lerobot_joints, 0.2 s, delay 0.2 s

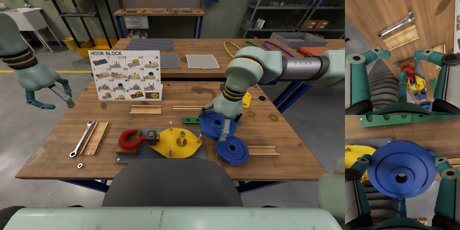R joints 106 45 -97 129 -112 105 -5, 376 -183 978, 0 -1 -100, -57 -82 1, 131, tips 0 -76 146, 61 36 147, -64 36 147. L joints 130 68 -115 106 -115 121 0, 415 409 1055, 0 0 -100, 100 9 0, 57, tips 0 36 138, 32 -18 138, -32 -18 138. Torso joints 330. Base. Head 0 50. Camera 103 1 1360, 64 0 -77, 0 -100 0
{"right_j1.pos": 105.8, "right_j2.pos": 45.1, "right_j3.pos": -96.6, "right_j4.pos": 129.4, "right_j5.pos": -111.9, "right_j6.pos": 105.2, "right_j7.pos": -5.0, "right_grip.pos": 92, "right_thumb_x.pos": 0.0, "right_thumb_y.pos": -75.7, "right_thumb_z.pos": 146.5, "right_index_x.pos": 61.1, "right_index_y.pos": 35.8, "right_index_z.pos": 147.4, "right_middle_x.pos": -63.7, "right_middle_y.pos": 36.1, "right_middle_z.pos": 146.7, "left_j1.pos": 129.7, "left_j2.pos": 68.5, "left_j3.pos": -115.0, "left_j4.pos": 106.2, "left_j5.pos": -114.7, "left_j6.pos": 120.9, "left_j7.pos": -0.4, "left_grip.pos": 40, "left_thumb_x.pos": 0.0, "left_thumb_y.pos": 36.3, "left_thumb_z.pos": 137.9, "left_index_x.pos": 31.8, "left_index_y.pos": -18.0, "left_index_z.pos": 138.1, "left_middle_x.pos": -31.8, "left_middle_y.pos": -17.9, "left_middle_z.pos": 137.7, "t1.pos": 330.0, "forward.pos": 0.0, "left.pos": 0.0, "turn_left.pos": 0.0, "pan.pos": 0.1, "tilt.pos": 49.9}

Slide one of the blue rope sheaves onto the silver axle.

{"right_j1.pos": 103.8, "right_j2.pos": 26.2, "right_j3.pos": -93.7, "right_j4.pos": 126.0, "right_j5.pos": -110.4, "right_j6.pos": 101.9, "right_j7.pos": -3.1, "right_grip.pos": 81, "right_thumb_x.pos": 0.0, "right_thumb_y.pos": -30.0, "right_thumb_z.pos": 147.2, "right_index_x.pos": 11.2, "right_index_y.pos": 2.0, "right_index_z.pos": 142.3, "right_middle_x.pos": -10.4, "right_middle_y.pos": -1.2, "right_middle_z.pos": 140.7, "left_j1.pos": 129.7, "left_j2.pos": 68.6, "left_j3.pos": -115.0, "left_j4.pos": 106.3, "left_j5.pos": -114.6, "left_j6.pos": 120.8, "left_j7.pos": -0.3, "left_grip.pos": 40, "left_thumb_x.pos": 0.0, "left_thumb_y.pos": 36.3, "left_thumb_z.pos": 138.0, "left_index_x.pos": 31.8, "left_index_y.pos": -18.1, "left_index_z.pos": 138.2, "left_middle_x.pos": -32.4, "left_middle_y.pos": -17.8, "left_middle_z.pos": 137.9, "t1.pos": 330.6, "forward.pos": 0.0, "left.pos": 0.1, "turn_left.pos": 0.0, "pan.pos": 0.0, "tilt.pos": 49.9}
